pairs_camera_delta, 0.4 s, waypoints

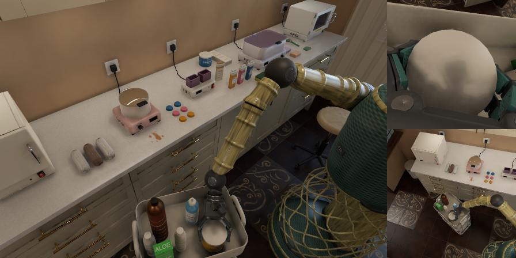R 82 433 914, -2 100 -2, -100 -2 -1, 97. Camera 1763, 2 -72 -69

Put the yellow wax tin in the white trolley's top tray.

position x=+1 y=-3 z=+0 rotation rx=+0.1 ry=+0.0 rz=+0.0 grip=-10
